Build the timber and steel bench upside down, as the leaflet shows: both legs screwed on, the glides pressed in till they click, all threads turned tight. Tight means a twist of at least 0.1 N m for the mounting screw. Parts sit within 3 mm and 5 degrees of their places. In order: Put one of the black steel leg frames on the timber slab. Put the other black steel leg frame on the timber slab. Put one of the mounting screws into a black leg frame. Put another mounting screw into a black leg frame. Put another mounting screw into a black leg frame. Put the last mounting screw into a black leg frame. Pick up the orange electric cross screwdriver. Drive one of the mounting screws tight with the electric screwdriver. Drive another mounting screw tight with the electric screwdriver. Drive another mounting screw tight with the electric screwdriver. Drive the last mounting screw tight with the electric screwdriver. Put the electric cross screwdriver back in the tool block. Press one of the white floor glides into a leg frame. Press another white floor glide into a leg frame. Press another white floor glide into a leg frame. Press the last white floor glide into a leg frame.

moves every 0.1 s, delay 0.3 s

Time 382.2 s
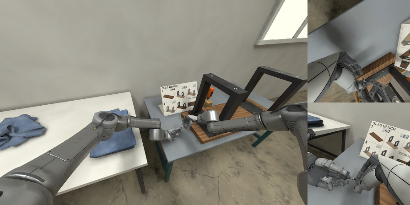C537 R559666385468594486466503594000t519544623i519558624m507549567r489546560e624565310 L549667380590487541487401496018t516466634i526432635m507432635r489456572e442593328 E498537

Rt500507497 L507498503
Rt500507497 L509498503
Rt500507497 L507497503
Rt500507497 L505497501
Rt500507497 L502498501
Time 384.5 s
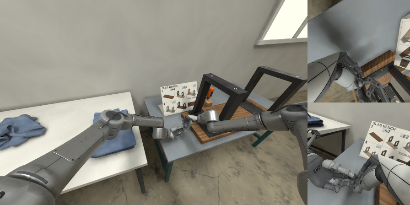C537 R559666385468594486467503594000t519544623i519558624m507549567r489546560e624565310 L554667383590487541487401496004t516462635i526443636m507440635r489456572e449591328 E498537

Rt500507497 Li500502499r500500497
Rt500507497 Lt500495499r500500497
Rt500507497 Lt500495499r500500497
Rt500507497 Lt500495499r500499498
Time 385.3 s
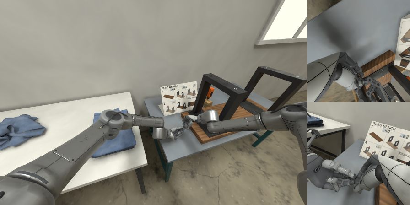C537 R559666385468594486467503594000t519544622i519558624m507549567r489546560e624565310 L554667383590487541487401496002t517461634i526442635m507442636r489456565e449591328 E498537

Rt500498500i500501500
Rt499496500i499503500m500499504r500499503
Rt499495500i499505500
Rt499492500i499508500m500499507r500499506
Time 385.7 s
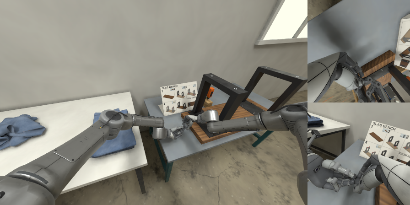C537 R559666385468594486467503594000t518543622i519559624m507549567r489546560e624565310 L554667383590487541487401496002t517461634i526442635m507443636r489455565e449591328 E498537

Rt499492500i499508500m499500505r500499506
Rm499500504r500499505
Rm499501503r500499504
Rm500500502r500499503
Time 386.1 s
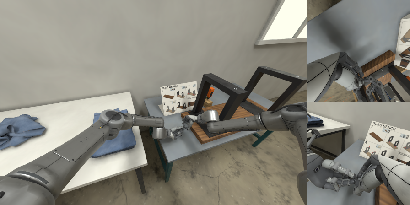C537 R559666385468594486467503594004t517536622i518565624m507547573r489545565e624565310 L554667383590487541487401496002t517460634i526441635m507443636r489455565e449591328 E498537

Rm500500502
R500499499m500500502
R501499500m500500502
R502498500m500500502
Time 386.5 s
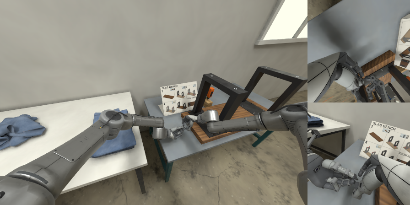C537 R559666385468594486467503594010t517532622i518570624m507548577r489544571e624565310 L554667383590487541487401496002t517460634i526441635m507444635r489455565e449591328 E498537

R502498500 Lt500494498m500502499r500500499
R504498500 Lt500494498
R505498501m500500501 Lt500494498i499503499
R506498502 Lt500495499
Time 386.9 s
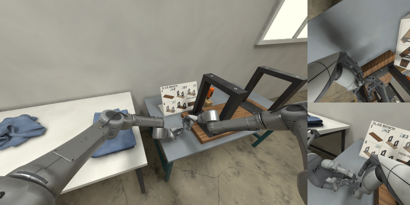C537 R560666385468594486467503594010t517532622i518570624m507547579r489544571e623564310 L554667383590487541487401496002t517460634i526441635m507444635r489455565e449591328 E498537

R506498502 Lt500495499r500499499
R506498502 Lt500495499
R505498502 Lt500494498i499504499
R503499500 Lt500494498
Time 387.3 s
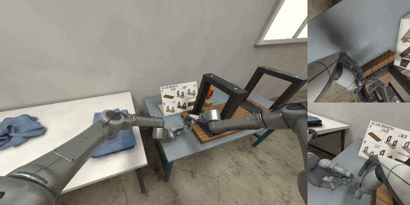C537 R562666386468594486466503594010t517532622i518570624m507547580r489544571e623563311 L554667383590487541487401496001t517460634i526441635m507444635r489455564e449591328 E498537

R502498500 Lt500494498r500500499
Lt500495498
Lt500495498i498505498
Lt500494498
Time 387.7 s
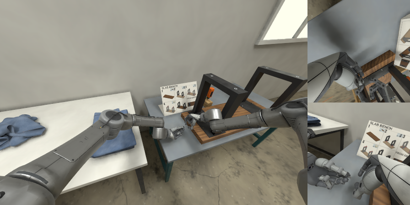C537 R564665387468594486466503594010t517532622i518570624m507547580r489544571e623561311 L554667383590487541487401496001t517459634i526441635m507444635r489454563e449591328 E498537

Lt500494498
Lt500494498
R499500497 L499498498498498499500t500494498
R499500496500501499500 L498498497496496498500t500494498r500500499
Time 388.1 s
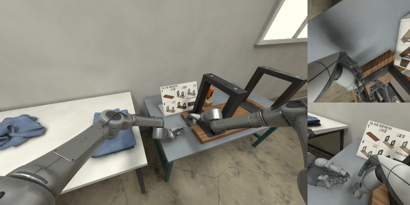C537 R565665387468594486466503594010t517532622i518570624m507547580r489544571e623561311 L554667383590487541487401496001t517460634i526441635m507444635r489454562e449591328 E498537

R500501495501502499500 L498498495494494498500t500494498
R499501494501503498500 L498498494492492497500t500494498
R500502492500503498500 L498498494490491496500t499494498
R500502492501503498500 L497498494489490496500t499494498
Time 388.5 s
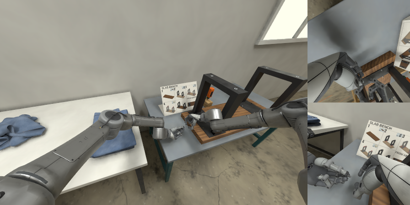C537 R565666387469594486467503594010t517532622i518570624m507547580r489544571e623562311 L553667382589487544486401499001t517460634i525441635m507444635r489454562e448591328 E498537

R500502492501503498500 L497497494489490496500t499494498
R500502492501504498500 L498497494489489496500t499494498
R500501491501504498500 L498497494489489496500t499494498
R500502491501503498500 L498497495489489496500t499494498e493519491
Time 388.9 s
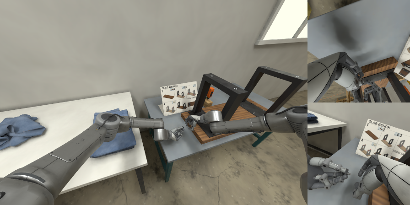C537 R565667384471595489472503596010t517532622i518570624m507547580r489544571e628567305 L552666381581491559480403512001t517460634i525441635m507444635r489455562e443595327 E498537

R500502491501503498500 L498496495489490495500t499494498
R501502490501504498500 L498496495489490495500t499494499
R501501489501504498500 L498496496490489495500t499494499
R501502489501504497500 L498496496490489496500t499493498
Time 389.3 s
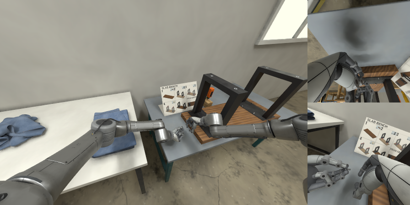C537 R566668381474596491477502597010t517532622i518570624m507547580r489544571e630571301 L551666380570498572472407525001t517460634i525441635m507444635r489455562e439603323 E498537

R500502489501504497500 L497496497489489496500t499493498
R501502489501504497500 L497495498489489495500t499493498
R501502488501504497500 L497495499489489495500t499494498
R501502487501504497500 L497495499489489496500t499494498e504504497
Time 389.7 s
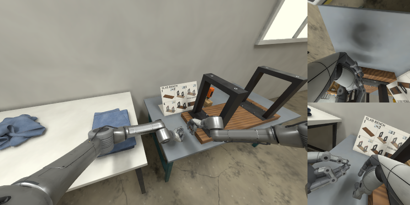C537 R567669377477597494483502599010t517532622i518570624m507547580r489544571e633575297 L550665380557507582462414534001t517460634i525441635m507444635r489455562e437610319 E498537

R501503486501504497500 L497495499489489496500t499494498
R502502486501505497500 L497495500489489496500t499494498
R501502485501505497500 L496495500489489496500t499494498
R501502485501505497500 L497494501490489496500t499494498
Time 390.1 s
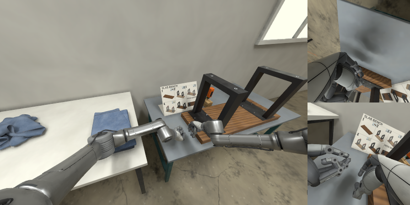C537 R568670372481598497489501599010t517532622i518570624m507547580r489544571e635578293 L549663380544518588450423541001t517460634i525441635m507444635r489455562e438613317 E498537

R501502485501505497500 L497494501490489496500t499494498
R502502484501505496500 L496494502489489496500t499494498m500501499
R502502483501505496500 L495494503489490495500t498494498
R501502483501505496500e501504496 L495494503489490495500t498494498m500501500
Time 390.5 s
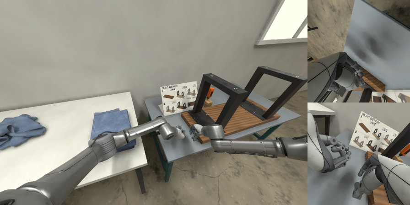C537 R569672367485599500497500600010t517532622i518570624m507547580r489544571e637581289 L547662381531530590439433543001t517460634i525441635m507444635r489455562e440615315 E498537

R501502482501506496500e501504496 L495494503489489496500t498494498
R502502482501506496500e501504496 L496494504489489496500t498494498
R502502481501506496500 L496494504490489496500t498494498
R502502481501506496500 L495494505490489496500t498494498
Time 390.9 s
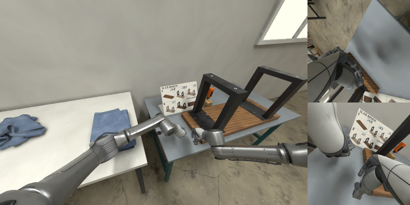C537 R570673360491600502505498600010t517532622i518570624m507547580r489544571e638583286 L545661382520544588428445543001t517460634i525441635m507444635r489455562e442616315 E498537

R501502481501506495500 L494494505489489496500t498494498
R501503480501506495500 L494494504489489495500t498494498
R502503481502506495500 L494494505489489495500t498494498
R502502480502506495500 L494495505489489496500t498494498
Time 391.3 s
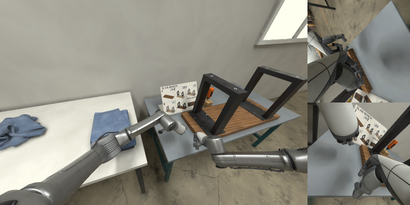C537 R572674352496600505514496599010t517532622i518570624m507547580r489544571e638586283 L542660384509557582419456539001t517460634i525441635m507444636r489455562e444615315 E498537

R501502481501506495500 L495495504489490496500t498494498
R501503481501507495500 L495496504490490496500t498494498
R500503483501507496500e496511500 L494497504490489495500t498494498
R500502484501506496500e495510501 L494498503489489495500t498494498
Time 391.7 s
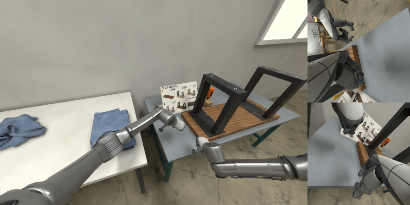C537 R573675344504600507522492597010t517532622i518570624m507547580r489544571e638590281 L540658386500570572411468531001t517460634i525441635m507444636r489455562e446614316 E498537

R500502486501506495500e494511502 L495498501489490496500t498494498
R499503486501506495500 L496499501489490496500t498494498
R499502489501505496500 L496500500490491496500t498494498
R499501491501504497500 L496500499492492496500t498494498
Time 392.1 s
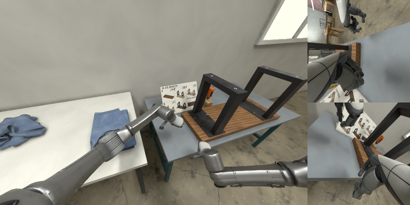C537 R574677338511599508531489594010t517532622i518570624m507547580r489544571e636595280 L538658387495581559405479521001t517460634i525441635m507444636r489455562e448613317 E498537

R499501493501503498500 L497500498495494497500t498494498
R499501496500502498500 L498500498496496499500t498494498
R499500498 Lt497494498
Lt497494498
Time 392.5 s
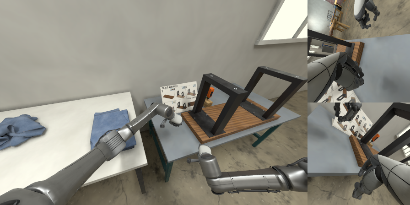C537 R574678333516598509537486592010t517532622i518570624m507547580r489544571e634599280 L536659387493588547402486511001t517460634i525441635m507444636r489455562e449613316 E498537

L499499499t497494498
Lt497494498
L499499499500500499500t497494498
Lt497494499 B501494500
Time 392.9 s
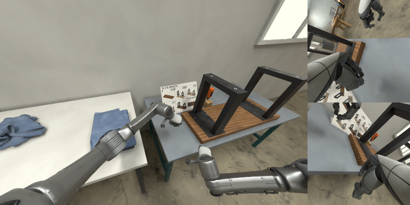C537 R574678333517598508538485591010t517532622i518570624m507547580r489544571e634600280 L536659387492589544401487509001t517460634i525441635m507444636r489455562e449612317 E498537

Lt497494499 B504484501
Lt497494498 B507473502
Lt497494498 B510464503
Lt497494498 B512455503
Lt497494498 B514447504
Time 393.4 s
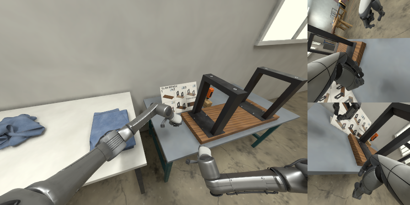C537 R575678333518598509538485591010t517532622i518570624m507547580r489544571e637600281 L537659387493590544401488509002t517460634i525441635m507444636r489455562e453612318 E498537

Lt497494498 B515441504
Lt497494498 B516438504
Lt497494498 B517437504
Lt497494498 B517438504
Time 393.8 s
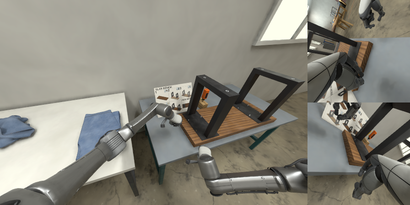C537 R575678333518598508538485591010t517532622i518570624m507547580r489544571e637600281 L537659387493590544401488509001t517460634i525441635m507444636r489455562e453612318 E498537

Lt497494498 B515441504
Lt497494498i499504499 B514446504
Lt497494498 B512453504
Lt497494498 B510462503
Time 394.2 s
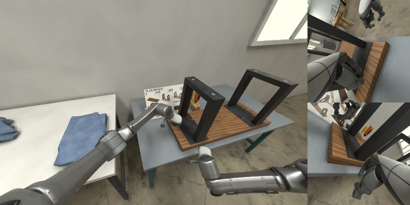C537 R574678333517598508538486591010t517532622i518570624m507547580r489544571e636600281 L536659387493590544401488509001t517460634i525441635m507444636r489455562e451612317 E498537

Lt497494498 B508471502
Lt497494498 B505482501
Lt497494498
Lt497494498
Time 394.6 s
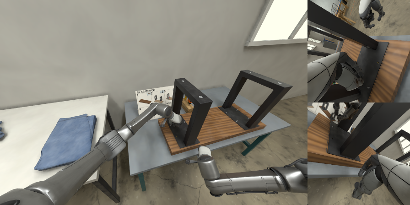C537 R573678333517598508538486591010t517532622i518570624m507547580r489544571e634600280 L535659387493590544401487509001t517460634i525441636m507444636r489455562e449613317 E498537

Lt497494498
Lt497494498
Lt497494498
Lt497494498
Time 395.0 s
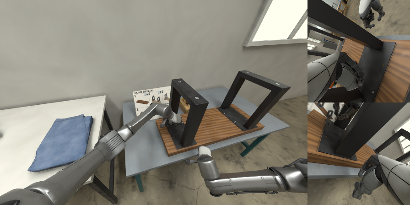C537 R574678333517598508538485591010t517532622i518570624m507547580r489544571e633600280 L536659387493590544401488509001t517460634i525441636m507444636r489455562e449613317 E498537

Lt498494498
Lt498494498
Lt498494498
Lt498494498
